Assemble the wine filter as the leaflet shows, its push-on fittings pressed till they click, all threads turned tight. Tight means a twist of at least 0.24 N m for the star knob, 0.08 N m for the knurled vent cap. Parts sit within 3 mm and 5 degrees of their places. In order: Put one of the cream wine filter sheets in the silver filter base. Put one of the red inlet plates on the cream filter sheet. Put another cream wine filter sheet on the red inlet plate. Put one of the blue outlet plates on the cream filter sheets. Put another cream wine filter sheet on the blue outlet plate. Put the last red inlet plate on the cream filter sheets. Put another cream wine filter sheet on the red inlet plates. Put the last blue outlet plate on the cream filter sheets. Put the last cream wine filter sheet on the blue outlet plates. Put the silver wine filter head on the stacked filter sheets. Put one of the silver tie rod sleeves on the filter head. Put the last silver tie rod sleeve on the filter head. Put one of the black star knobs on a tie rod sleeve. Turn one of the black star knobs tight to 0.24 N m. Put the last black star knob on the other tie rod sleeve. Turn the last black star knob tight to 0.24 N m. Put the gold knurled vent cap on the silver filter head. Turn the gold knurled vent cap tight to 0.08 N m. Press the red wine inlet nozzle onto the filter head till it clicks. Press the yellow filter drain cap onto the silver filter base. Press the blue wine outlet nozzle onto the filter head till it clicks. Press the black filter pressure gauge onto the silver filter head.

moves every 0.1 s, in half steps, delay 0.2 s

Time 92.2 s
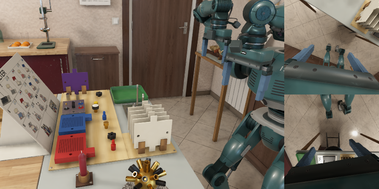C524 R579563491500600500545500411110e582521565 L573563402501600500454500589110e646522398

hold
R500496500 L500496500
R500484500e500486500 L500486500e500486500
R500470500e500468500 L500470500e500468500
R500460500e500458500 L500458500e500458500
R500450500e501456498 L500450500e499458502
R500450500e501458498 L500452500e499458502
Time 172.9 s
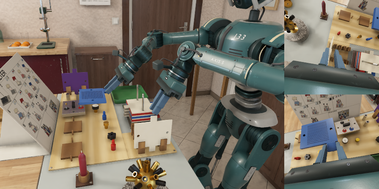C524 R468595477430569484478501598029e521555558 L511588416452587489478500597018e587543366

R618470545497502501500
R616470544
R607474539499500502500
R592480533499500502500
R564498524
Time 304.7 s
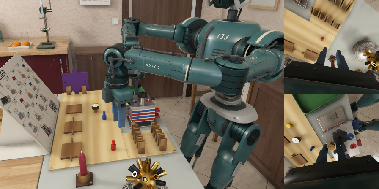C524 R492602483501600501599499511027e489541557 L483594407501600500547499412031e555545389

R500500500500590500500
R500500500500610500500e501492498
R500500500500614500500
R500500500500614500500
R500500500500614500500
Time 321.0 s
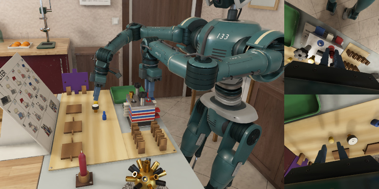C524 R447619506477597496522501402033e493548574 L511600474501600500546500411017e543550407

L500500500
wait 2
L497504501500498500500
L496508500501498503500
L496514499
L498518499
L498522499
L500524500
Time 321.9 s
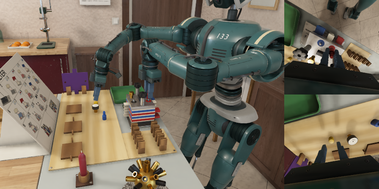C524 R447619506477597496522501402033e493548574 L510602474500600500547500412017e543551407

L500524500
L498522499
L500518500
hold
hold
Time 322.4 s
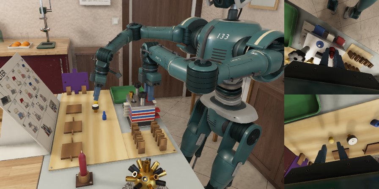C524 R447619506476597496522501402033e493548574 L510605474499600500547501412017e543553407

R498510499 L500510500
R500518500 L500504500
R500526500 L500500500
R500528500 L500498500
R500524500
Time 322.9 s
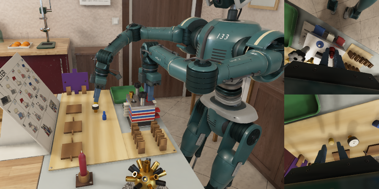C524 R447622506477597496522501402033e493549573 L510605474500600500547500412017e543553407

R500518500
R502510501
hold
R500500500
R500500500500500500467
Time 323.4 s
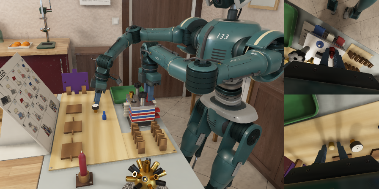C524 R448627506477597496522501402033e493552573 L510605474500600500547500412017e543553407

hold
hold
hold
hold
hold
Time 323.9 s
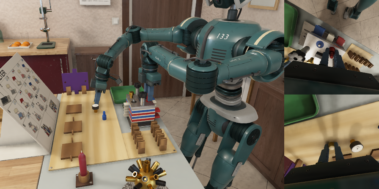C524 R448627506477597496522501402018e493552573 L510605474500600500547500412017e543553407

hold
hold
L500498500500500500510
L500498500500500500508
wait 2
R500492500e500492500
R500474500e499480502
R504456500501496498500 L500492500e497488503
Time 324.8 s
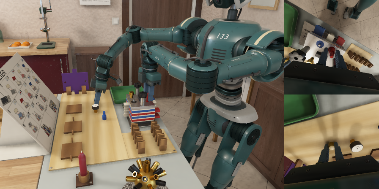C524 R448627506477597496522501402018e493552573 L510605474500600500547501412025e543553407

R515440499501490498500 L500474500e497478503
R534440500501484498500 L498450499
R561462497501478498500 L496426499499502502500
R589478497501474498500 L481426493499504504500
R612480498500474500500 L456450486497510507500
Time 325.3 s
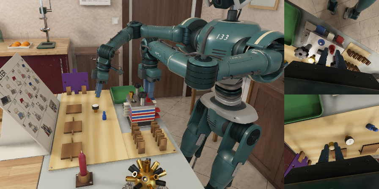C524 R451614506478597494529501404018e494546576 L510599474500600500547500412025e543548407

R623480497500476500500 L428482475496514511506
R625482496501476498500e511488521 L402508465494518515500
R611490495501474498500 L387520459494520517500
R587504497499476497500 L383524458494518517500
R558526499499478497500 L395522462494516517500
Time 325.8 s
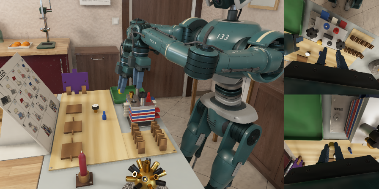C524 R481608504480597489551501414018e498543584 L494588469491600498537501407031e542543409

R530548499500480500500 L417518471494514515500e493500519
R513554499500486500500 L446512479496512511500
R505544498500492500500 L472506489497506507500
R501526498 L491504496
R500510500 L498502499
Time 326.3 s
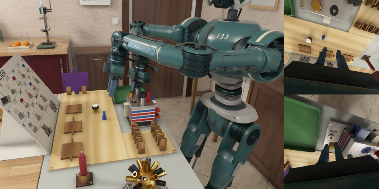C524 R495618504483597485567501426018e498548585 L469593460478597495522500403031e539544415

hold
hold
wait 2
R497502501497500501500
R497508503
R499514502
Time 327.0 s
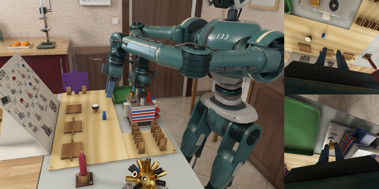C524 R496620503483597485568501426018e498549584 L468594460477597495522500403031e539544415

R500518500
R500522500
R500522500
R500516500
R498516499
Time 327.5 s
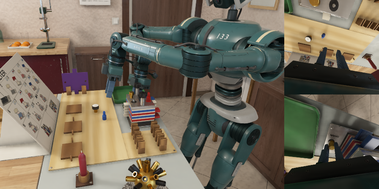C524 R495624504482597484568500426018e498551585 L468594460477597495522500403031e539544415

hold
hold
R498508499
R498502499
R498496499
R498494499
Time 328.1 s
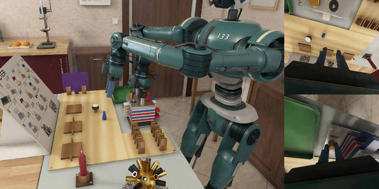C524 R495624504482597484568500426018e498551585 L469594460477597495522500403031e539544415

hold
hold
hold
R498494499499502502510 L495512507
L492528516
L485554528
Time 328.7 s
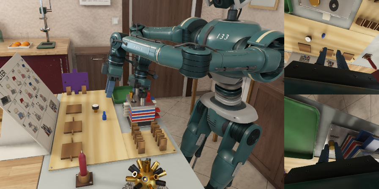C524 R495624504483597484568500426018e498551585 L468594460477597495522500403031e539544415

R501496503 L478572536
R502484501 L477578538
R500466500500498500500e502480507 L478570536
R495442502500496500500e505468510 L486556525
R485428505503492499518 L493540512
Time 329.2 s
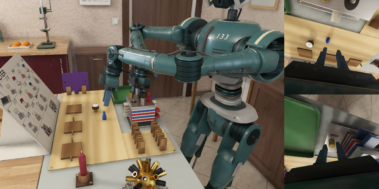C524 R495622504482597484567500426028e498550585 L464609467477597495522500403031e537552425

R462434509509478499500 L496524505
R439446513513460499500 L499512502
R416448519518444498500
R397446523520434497500
R390444525519430494500
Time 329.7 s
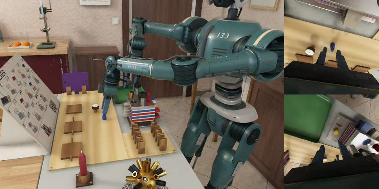C524 R487605506485598487579503439046e500542588 L462619471477597495522500403031e536557432

R393444523517428494500
R406450522515432495500
R425460518513440494500e484478458 L500500500
R450474513508458495500
R474486507505476498500
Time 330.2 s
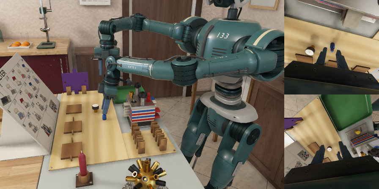C524 R457589513498600498600502505046e496535578 L462619471476597494522500403031e536557432

R489494502
hold
hold
hold
L498510499
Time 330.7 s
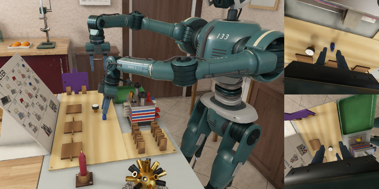C524 R452586515501600501598499521046e495534576 L462619471476597495522500403031e536557432

R499500502500498500500 L499518497
L499524497
L499526497
L500524500
L500520500
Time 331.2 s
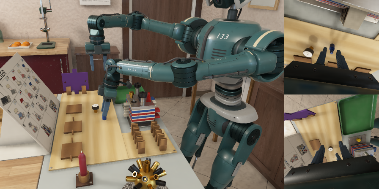C524 R452586515501600501598499522046e495534576 L462622471477597494522500403031e536559432

hold
hold
L500500500499500502469
hold
hold
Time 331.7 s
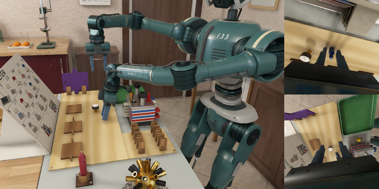C524 R452586515501600501598499522046e495534576 L462626471477597495522500403031e537561433

hold
hold
hold
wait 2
L500482500
L502464501
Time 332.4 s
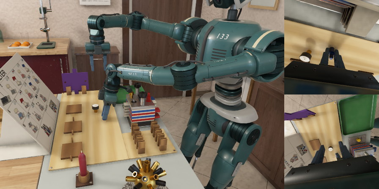C524 R452586515501600501598499522046e495534576 L462626471476597494522500403017e537561433

L507442503
L517428506e498456478
L536430512
L559440518
L581438524
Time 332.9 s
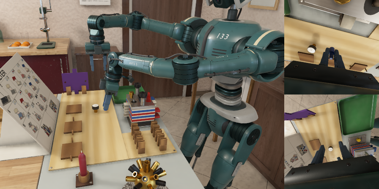C524 R452586515501600501598499522046e495534576 L464612472475597494522500403017e536555429

L594428527
R502500501 L600424529
L601426532499502497500e507458481
R500500500 L597432531e506458489
L588444527e506462496
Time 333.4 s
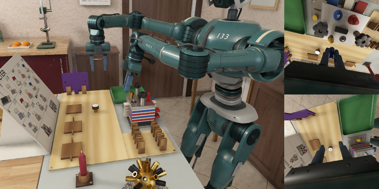C524 R452586515501600501598499522046e495534576 L488593479475597495522500403017e539545417

L568476519e503484499
L546510515
L524546509
L509570505
L500566500
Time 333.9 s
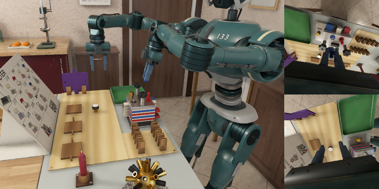C524 R452586515501600501598499522046e495534576 L507588484476597494522500402017e540540415

L500550500
L500528500
L500512500
hold
hold
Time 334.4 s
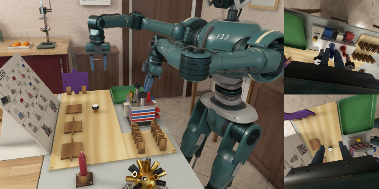C524 R452586515501600501598499522046e495535576 L507600484476597494522500402017e540546415

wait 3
L499504502500498500500
L499508502
L499514502
L500520500
L500522500
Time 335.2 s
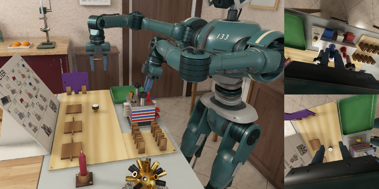C524 R452586515501600501598499522046e495535576 L507602485476597494522500403017e539548415

L500526500
L500524500
L500520500
hold
hold
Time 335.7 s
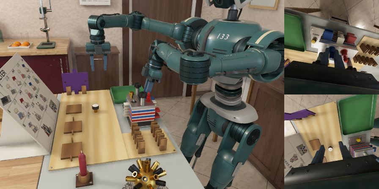C524 R452586515501600501598499522046e495534576 L507604485475597494522500403017e539549415

L500510500
L500504500
L500500500
L500498500
hold
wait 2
